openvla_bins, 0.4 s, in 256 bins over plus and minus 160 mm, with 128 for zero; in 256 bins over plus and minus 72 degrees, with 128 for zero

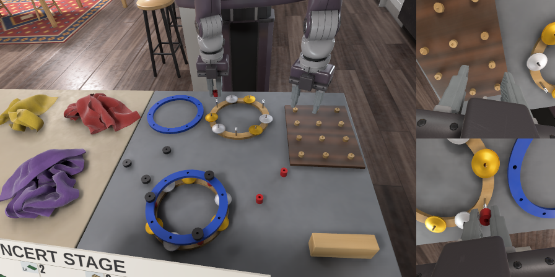R 25 -156 875, 10 69 72, -99 -2 16, 17. L 271 -95 736, 10 69 71, -84 -33 44, 49. Base. Camera 592, -10 -70 -71

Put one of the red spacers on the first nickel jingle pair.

129 137 137 128 128 128 34 128 128 128 128 128 128 133 128 128 128
